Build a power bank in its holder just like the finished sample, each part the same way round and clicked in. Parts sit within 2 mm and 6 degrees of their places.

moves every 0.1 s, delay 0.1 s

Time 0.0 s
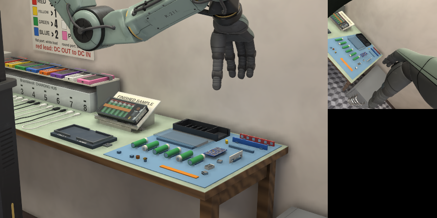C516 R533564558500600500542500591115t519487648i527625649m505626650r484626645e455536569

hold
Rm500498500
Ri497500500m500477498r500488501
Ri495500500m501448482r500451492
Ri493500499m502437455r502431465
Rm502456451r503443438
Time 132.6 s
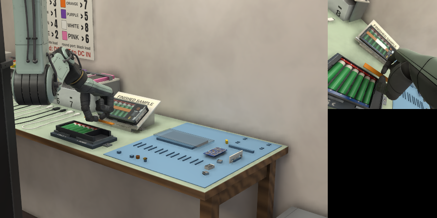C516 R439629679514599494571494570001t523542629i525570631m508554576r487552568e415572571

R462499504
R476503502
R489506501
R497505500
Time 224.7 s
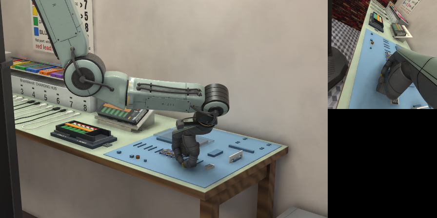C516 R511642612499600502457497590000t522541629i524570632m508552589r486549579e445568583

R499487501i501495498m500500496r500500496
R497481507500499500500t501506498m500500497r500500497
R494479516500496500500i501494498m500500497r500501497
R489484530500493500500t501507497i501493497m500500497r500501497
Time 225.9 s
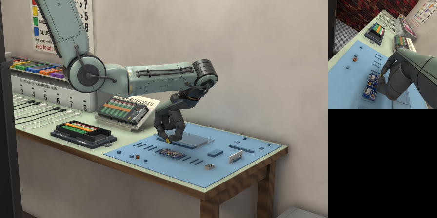C516 R499634643498600501436499577001t522541629i525568631m508554578r486551570e444568592

Ri502490494r500500498
hold
hold
R499506500
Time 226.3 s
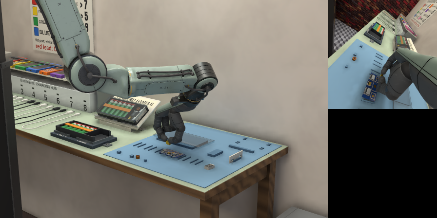C516 R499635643498600501436498577000t522541629i525569632m508553577r486552568e444568592

R499510500
R500510500
R500506500
R500504500
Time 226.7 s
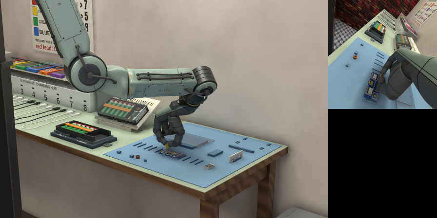C516 R499639643498600501436498577000t522541629i525569631m508553577r486552567e444567592

R500503500
hold
hold
hold
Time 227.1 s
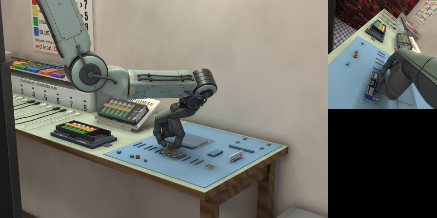C516 R499640643498600501436498577000t522541629i525569631m508553577r486552567e445567592

Rt501505497i501495497
Rt501500500i500499500
Rt500499500i500501500
hold
Rt500498500i500502500
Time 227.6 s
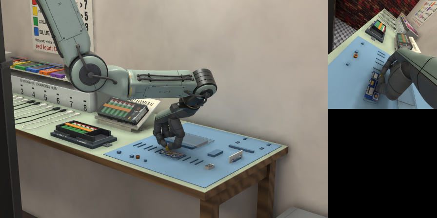C516 R499640643498600502436498577001t523541629i525569632m508553577r486552567e444567592

Rt499497500i499505500m500499504r500499503
Rt500499499i499504499m500500507r500499506
Ri499502499m500499509r500499506
R500498500t500501500m500500507r500499507
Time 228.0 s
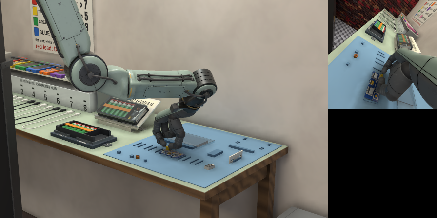C516 R499640643498600502436498577005t522539629i524573631m508553581r486550570e444567592

R500496500m500500505r500499506
R502495499498499497500r500499505
R505495497493499492500m500500502
R508495495492500492500
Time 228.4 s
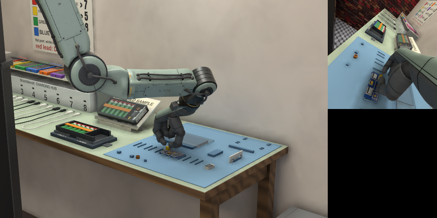C516 R499639643500600500435500576004t523539629i524573631m508552588r486549579e444568592

R510496494495501496500
R508499495
R504500497500500500500
hold
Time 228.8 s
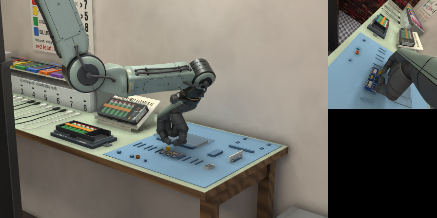C516 R503637640507599492436510576004t523539629i524573631m508552589r486549580e443568593

hold
hold
R501503499
R501506499
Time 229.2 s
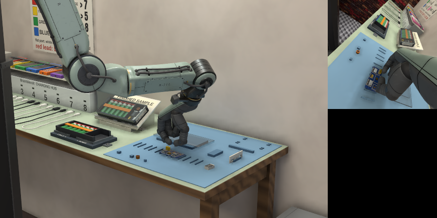C516 R503637640507599493436510576004t523539629i524573631m508552589r486549580e443568593

R501508499
R502510498
R502515497
R502519496
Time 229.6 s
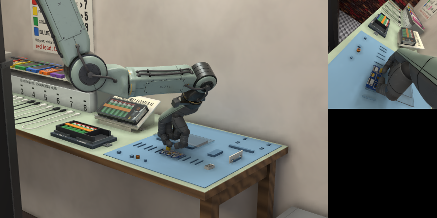C516 R504640640507600493436510576003t523539629i524572628m508552589r486549580e444567593

R502518495i499503506
R501515495
R501509496i498505509
R500503497
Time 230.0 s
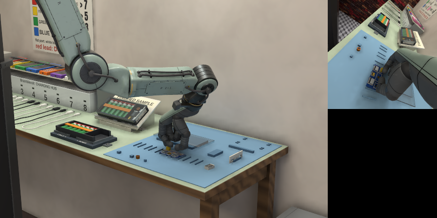C516 R504641640506600494436509576002t523540629i525570625m508552589r486549580e446567593

R499499498i498507509
R499497499i498507508
R498495500499499499500
R498494501
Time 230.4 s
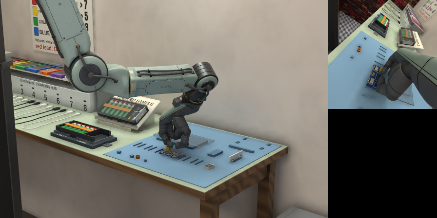C516 R504638639507600493436510576004t523540629i524573633m508552589r486549580e444568593

R499496501i500502500
R500498500i501498496
Ri501496495
hold
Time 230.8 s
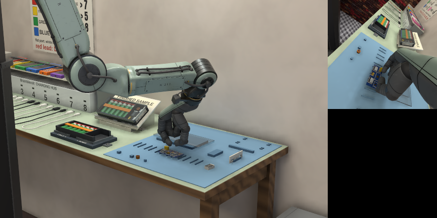C516 R504637640508599493436510576006t522539629i523576634m508552589r486549580e444568593

R498500502501500501500t500499499i500500498
R489503508505499505500
R482506513509499509500t500499500
R487507509507499507500
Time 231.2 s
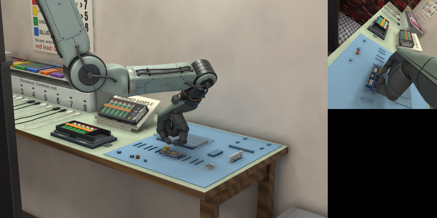C516 R502637641504600496435506576005t522539628i524574630m508552589r486549580e444568593

R495506503
R499505500
R500504500
hold
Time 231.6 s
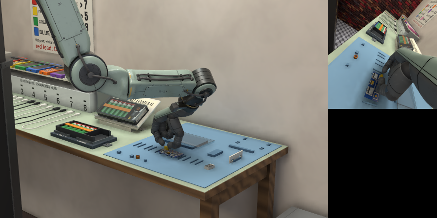C516 R498640644498600502434497575006t522538629i524575630m508552589r486549580e444567593

R500501500
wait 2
Rt500502500i500498500
Rt500505500i501495500
hold
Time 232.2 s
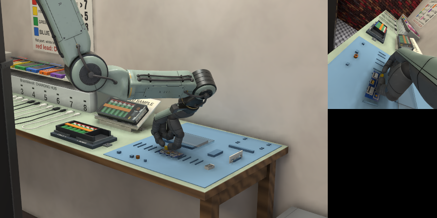C516 R498640644498600502434497575005t522539629i524574630m508552589r486549580e444567593

Ri501495500
Rt500498500i499500500
Rt500500499i500498499m500500499r500500499
Rt500502498i500497498m500500497r500500497
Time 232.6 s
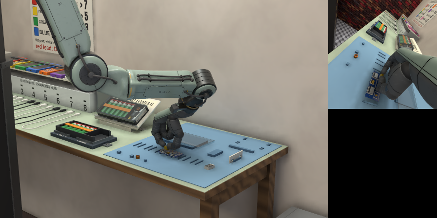C516 R498640644498600502434497575001t522542629i524570631m508552589r486549580e444567593

R500500500m500500496r500500496
R500499500t500503499i500496499m500500496
Rt501504499m500500496r500500497
R500500499t501505498i501495498m500500496r500500497
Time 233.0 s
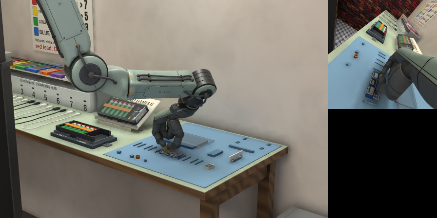C516 R498640644498600502434497575000t522542628i524570630m508552585r486549576e444567593

Rt501506498i501494497m500500496r500501497
Rt500507497m500500496r500501497
R500501500m500500496r500501497
hold
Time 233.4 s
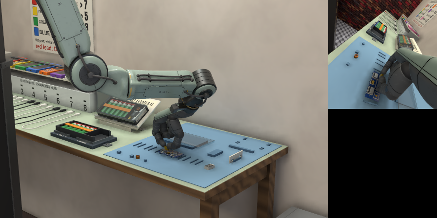C516 R498640644498600502434497575000t522542629i524569631m508553580r486550572e444567593

Rm500501498r500501497
hold
Rt501508497i501492496
R500502500t501510496i502490495m500500501r500500501
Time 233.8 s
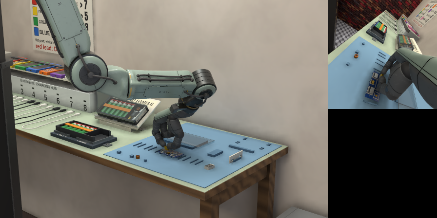C516 R498640644498600502434497575001t522542629i524570631m508553577r486551568e444567593

R500504499t501511495m500500502r500500502
R501507498i502489494
R501510498t501512495i502488494m500500502
R501512497
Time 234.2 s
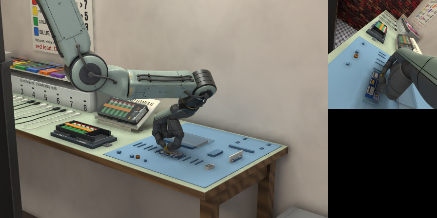C516 R498641644498600502434497575000t522542628i524570631m508553578r486551570e445567593

R502513497t502512495i503486493
R501513498
Rt502512496m500500499
hold
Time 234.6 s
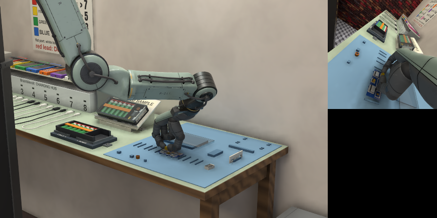C516 R499642643498600503434497575000t522543626i525571630m508553580r486551570e446567593

Rt502514495i502484492r500500499
hold
R499505498i501482491m500500499
R497500499t501515494
